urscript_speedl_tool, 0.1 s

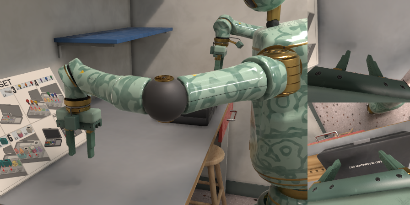R 294 283 1518, -7 100 2, -32 0 -95, 110. L -200 374 837, 0 100 -1, 95 -1 -32, 47. Base. Camera 469, 0 27 96, 100 1 0

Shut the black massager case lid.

speedl(in_tool([-0.001, 0.001, -0.004, 0.00, 0.00, 0.00]), a=5) # right
rq_move(0) # right
speedl(in_tool([0.000, 0.000, 0.000, 0.00, 0.00, 0.00]), a=5) # left
rq_move(145) # left
set_base([0.000, 0.000, 0.00])
